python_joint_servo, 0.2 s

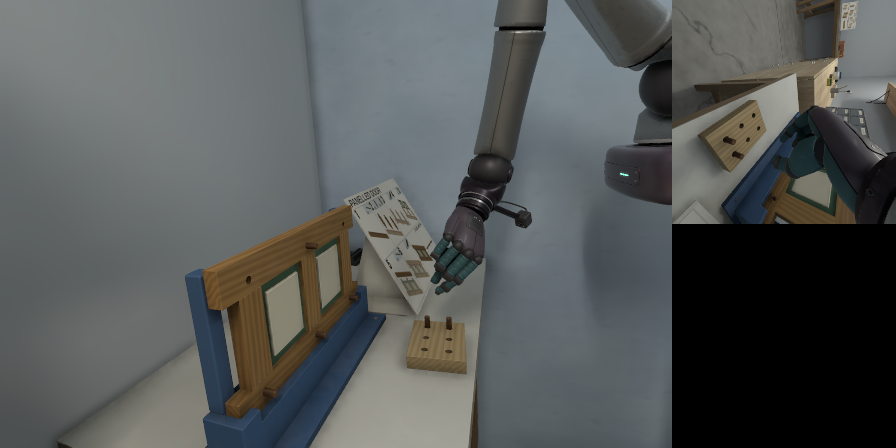R joints -33 53 -19 122 -54 -54 -39, 449 208 126, 62 10 -78, -29 95 -11, 11, tips 15 28 124, 15 66 126, 6 43 74, -10 40 66, -22 39 59. Torso joints 821. Base. Camera 367 836 377, 39 -90 -21, -92 -38 -9
arm.servo_j([-0.569, 0.928, -0.324, 2.131, -0.942, -0.938, -0.689])
arm.gripper.move(0.011)
arm.move_thumb(0.015, 0.028, 0.124)
arm.move_index(0.015, 0.066, 0.126)
arm.move_middle(0.006, 0.043, 0.074)
arm.move_ring(-0.010, 0.040, 0.066)
arm.move_little(-0.022, 0.039, 0.059)
torso.move(0.821)
base.move(0.000, 0.000, 0.000)

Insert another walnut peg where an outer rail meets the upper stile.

arm.servo_j([-0.453, 0.995, -0.325, 2.061, -1.218, -0.986, -0.467])
arm.move_index(0.015, 0.066, 0.125)
